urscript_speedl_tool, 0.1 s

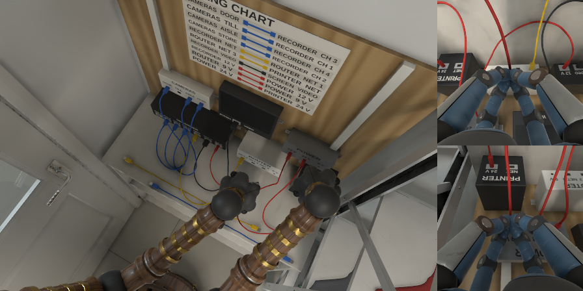R 312 1015 282, 22 88 42, -34 -33 88, 0, tips 0 -7 179, 9 1 180, -1 9 180, -10 1 180. L 94 1085 280, 25 88 40, -93 33 -16, 0, tips 0 9 179, 9 0 180, 0 -9 179, -9 0 180. Base. Camera 1264, 0 93 37, 100 0 0

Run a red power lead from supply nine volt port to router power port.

speedl(in_tool([0.000, 0.000, 0.000, 0.00, 0.00, 0.00]), a=5) # right
rq_move(255) # right
set_thumb([0.000, 0.000, 0.000]) # right
set_index([0.000, 0.000, 0.000]) # right
set_middle([0.000, 0.000, 0.000]) # right
set_ring([0.000, 0.000, 0.000]) # right
speedl(in_tool([0.000, 0.000, 0.000, 0.00, 0.00, 0.00]), a=5) # left
rq_move(255) # left
set_thumb([0.000, 0.000, 0.000]) # left
set_index([0.000, 0.000, 0.000]) # left
set_middle([0.000, 0.000, 0.000]) # left
set_ring([0.000, 0.000, 0.000]) # left
set_base([0.000, 0.000, 0.00])
